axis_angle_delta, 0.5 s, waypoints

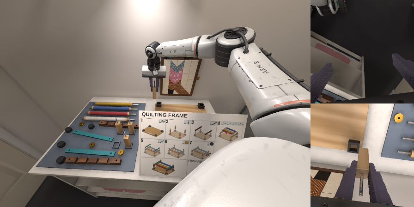R 626 -375 183, 20 -15 -97, 61 80 0, 23. L 320 359 204, 0 0 -100, 0 100 0, 128. Base. Head -34 40. Camera 140 -48 552, 63 -43 -64, -56 -83 0

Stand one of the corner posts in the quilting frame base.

right position: -0.1 -4.0 -5.6; rotation: -0.18 -0.28 -0.94 0.1; gripper: 0.0
left position: 0.0 0.0 0.0
head: 0.1 0.0
